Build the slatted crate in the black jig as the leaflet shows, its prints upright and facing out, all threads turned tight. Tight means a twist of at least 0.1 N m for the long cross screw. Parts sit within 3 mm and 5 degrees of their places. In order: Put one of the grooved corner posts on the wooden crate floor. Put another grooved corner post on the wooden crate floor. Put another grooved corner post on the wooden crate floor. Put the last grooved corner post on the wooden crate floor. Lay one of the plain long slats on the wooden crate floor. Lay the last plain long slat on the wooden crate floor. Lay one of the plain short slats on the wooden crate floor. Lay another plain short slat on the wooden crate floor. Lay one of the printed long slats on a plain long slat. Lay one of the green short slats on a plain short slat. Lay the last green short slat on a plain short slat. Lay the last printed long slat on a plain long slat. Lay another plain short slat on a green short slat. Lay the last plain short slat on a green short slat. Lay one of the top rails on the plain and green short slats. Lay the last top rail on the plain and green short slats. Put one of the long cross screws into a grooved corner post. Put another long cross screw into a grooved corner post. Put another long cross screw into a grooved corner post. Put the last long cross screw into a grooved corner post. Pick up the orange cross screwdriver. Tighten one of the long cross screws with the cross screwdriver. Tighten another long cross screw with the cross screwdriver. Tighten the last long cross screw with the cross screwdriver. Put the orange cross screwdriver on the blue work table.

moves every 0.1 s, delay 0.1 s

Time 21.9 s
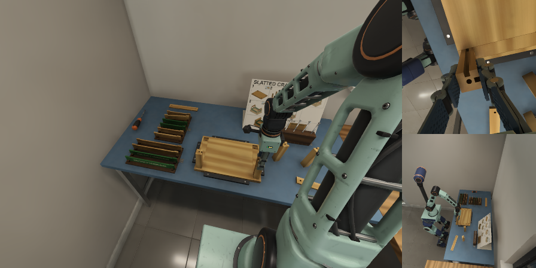C548 R564644340506600492520506598027e551508288 E512548

R504504495505500503500
R503505496503500502500
R502504497
hold
hold
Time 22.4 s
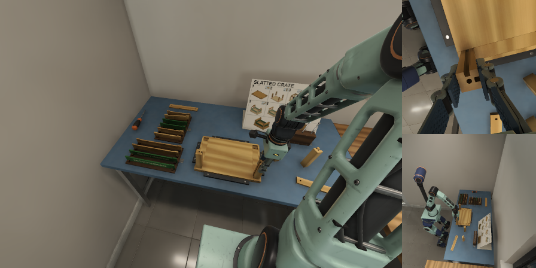C548 R565646337500600501520499598027e554507284 E512548

R501501499499500499519
hold
hold
hold
R499500500500500500500
